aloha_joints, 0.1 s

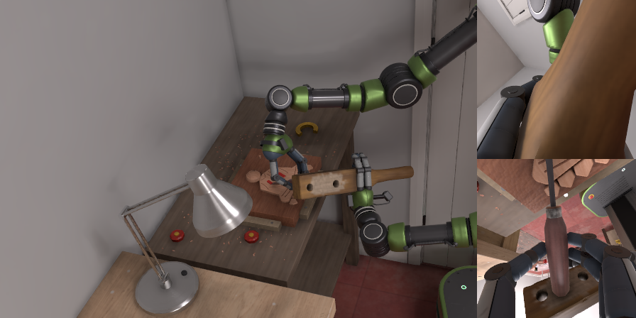R joints -11 47 53 46 -79 159, 683 37 137, -38 39 -84, -72 -69 0, 22, tips 0 -19 145, 12 20 145, -12 20 146. L joints -4 3 78 99 -73 -112, 508 -5 178, 6 -70 71, 32 -66 -68, 0, tips 0 1 142, 12 -2 144, -12 -8 142. Torso joints 607. Base. Camera 519 1300 1275, 19 -76 -63, -98 -11 -16
[-0.063, 0.053, 1.368, 1.733, -1.275, -1.956, 0.00, 0.000, 0.001, 0.142, 0.012, -0.002, 0.144, -0.012, -0.008, 0.142, -0.186, 0.823, 0.928, 0.796, -1.376, 2.775, 0.17, 0.000, -0.019, 0.145, 0.012, 0.020, 0.145, -0.012, 0.020, 0.146, 0.607, 0.000, 0.000, 0.000]

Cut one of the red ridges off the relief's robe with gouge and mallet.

[-0.036, -0.089, 1.572, 1.793, -1.092, -2.160, 0.00, 0.000, -0.017, 0.129, 0.012, 0.014, 0.136, -0.012, -0.001, 0.139, -0.186, 0.818, 0.934, 0.795, -1.379, 2.777, 0.05, 0.000, 0.005, 0.134, 0.012, -0.001, 0.137, -0.012, 0.001, 0.138, 0.607, 0.000, 0.000, -0.001]
